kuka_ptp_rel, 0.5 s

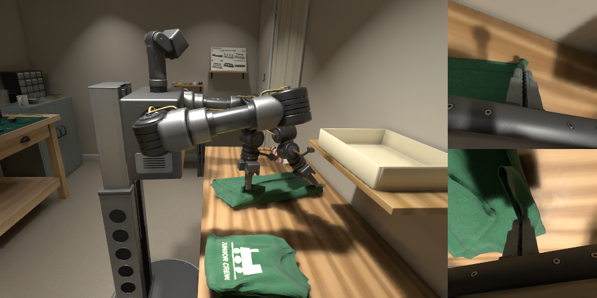R joints 104 9 -106 124 -70 4 18, 387 -67 88, -1 1 -100, 10 -100 -1, 3. L joints 90 0 -112 71 -49 -31 -20, 711 -9 54, 67 -10 -73, -2 -99 12, 3. Torso joints 680. Base. Camera 180 -932 566, 11 93 -34, 99 -11 2

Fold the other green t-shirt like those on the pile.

R: PTP_REL {A1 -0.33, A2 -8.08, A3 1.66, A4 -6.48, A5 -0.81, A6 2.12, A7 2.07}
R: GRIP(0.0)
L: PTP_REL {A1 -0.23, A2 5.49, A3 1.03, A4 5.07, A5 3.06, A6 -0.57, A7 0.91}
L: GRIP(1.9)
